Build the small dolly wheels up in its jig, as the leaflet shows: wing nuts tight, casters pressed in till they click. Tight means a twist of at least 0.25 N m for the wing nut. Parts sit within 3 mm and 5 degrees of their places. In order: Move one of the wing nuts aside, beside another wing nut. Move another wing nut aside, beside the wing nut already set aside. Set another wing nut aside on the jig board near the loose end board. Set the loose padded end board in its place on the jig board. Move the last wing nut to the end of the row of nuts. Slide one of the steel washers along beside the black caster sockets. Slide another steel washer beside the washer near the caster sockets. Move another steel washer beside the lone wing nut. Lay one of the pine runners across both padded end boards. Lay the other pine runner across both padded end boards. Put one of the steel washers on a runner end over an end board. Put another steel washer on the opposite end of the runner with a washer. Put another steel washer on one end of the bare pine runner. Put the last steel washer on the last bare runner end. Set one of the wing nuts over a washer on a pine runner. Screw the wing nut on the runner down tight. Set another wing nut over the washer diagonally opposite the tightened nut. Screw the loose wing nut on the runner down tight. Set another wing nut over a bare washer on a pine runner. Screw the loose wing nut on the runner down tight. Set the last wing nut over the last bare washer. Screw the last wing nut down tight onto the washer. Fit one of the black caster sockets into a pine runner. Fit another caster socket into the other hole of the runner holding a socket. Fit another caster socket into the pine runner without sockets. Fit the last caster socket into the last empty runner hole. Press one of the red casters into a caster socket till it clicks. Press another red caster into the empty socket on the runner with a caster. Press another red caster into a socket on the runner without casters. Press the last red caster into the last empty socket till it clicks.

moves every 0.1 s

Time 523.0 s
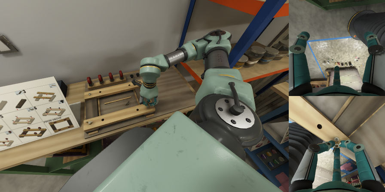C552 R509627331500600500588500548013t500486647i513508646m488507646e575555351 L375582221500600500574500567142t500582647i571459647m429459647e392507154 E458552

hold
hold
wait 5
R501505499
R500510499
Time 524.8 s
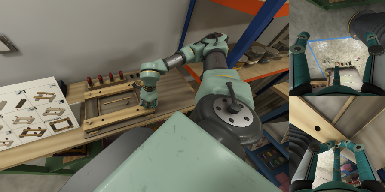C552 R509632330500600500588500548013t500486647i513508646m488507646e574558352 L375582221500600500574500567142t500582647i571459647m429459647e392507154 E458552

R501502499t500505498i497496498
Rt500502499i499499499m500499499
Rt500499500i501500500m499500500
Rt500498500i502501500m498501500
Rt500497500i503501500m497502500
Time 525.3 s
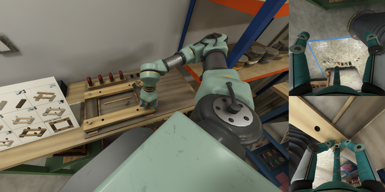C552 R509633330500600500588500548016t500484647i514509646m487508646e574558352 L375582221500600500574500567142t500582647i571459647m429459647e392507154 E458552

Rt500496500i504502500m496502500
Rt500488499i511506500m490506500
Rt500487499i512506500m488507500
Ri509505500
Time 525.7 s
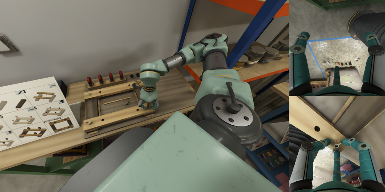C552 R509633330500600500588500548039t500471646i524514646m477514646e574558352 L375582221500600500574500567142t500582647i571459647m429459647e392507154 E458552

hold
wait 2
R501498500
R505496502
R509494505
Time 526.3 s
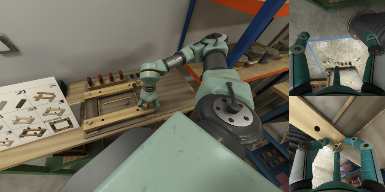C552 R509632331500600500588500548046t500469646i527515646m474516646e574558351 L375582221500600500574500567142t500582647i571459647m429459647e392507154 E458552

R507495514500499500500
R504497523500498500500
R509499526500497500500
R519499521
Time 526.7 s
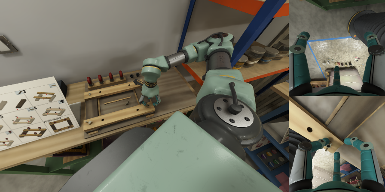C552 R511631337500600500587500549046t500469646i527515646m474516646e578557350 L375582221500600500574500567142t500582647i571459647m429459647e392507154 E458552

R528499507500498500500
R530499493500498500500
R523499479500497500500t500504500
R511499470500497500500
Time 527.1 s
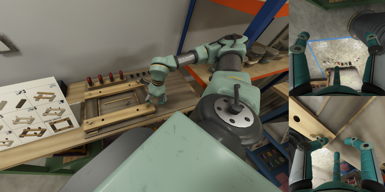C552 R520631337500600500586500552047t500468647i527515646m474516646e588556344 L375582221500600500574500567142t500582647i571459647m429459647e392507154 E458552

R494500469500497500500t500503500e484499510
R480500476500497500500e469501517
R470499491500497500500t500498500e462500520
R469499506500497500500t500496501e465501516
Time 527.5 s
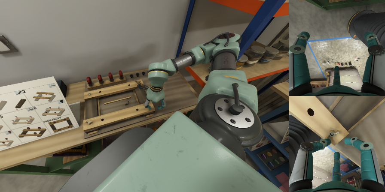C552 R517631329500600500584500554043t500473646i527515646m474516646e581556348 L375581221500600500574500567142t500582647i571459647m429459647e391507154 E458552

R477499520500497500500t500495501e479497510
R489499529500497500500t500495501
R507499529
R520499524500498500500t500499500
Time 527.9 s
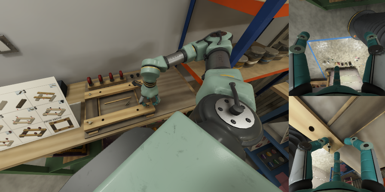C552 R510632337500600500582500558048t500466647i527515646m474516646e578556350 L375582221500600500574500567142t500582647i571459647m429459647e392507154 E458552

R530499510500498501500
R531500496500497500500t500504499
R524500480500497500500t500505499
R513500470500497500500t500506499
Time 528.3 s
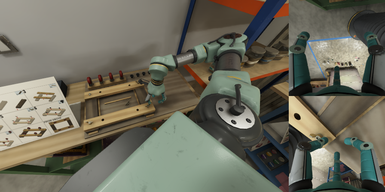C552 R519632338500600500580500560047t500467647i527515646m474516646e587556345 L375582221500600500574500567142t500582647i571459647m429459647e392507154 E458552

R496500468500497500500t500504499
R482499474
R472499488500497499500
R469499503500497500500t500497501
